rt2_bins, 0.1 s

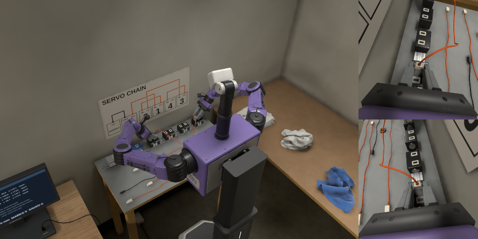R 566 -272 85, 3 68 -73, 100 -4 0, 26. L 580 61 85, -3 -65 -76, -100 4 0, 26. Base. Camera -698 775 1550, 60 -43 -67, -58 -81 0

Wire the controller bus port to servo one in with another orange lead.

0 128 126 130 126 127 128 185 128 130 130 130 127 128 185 128 128 128
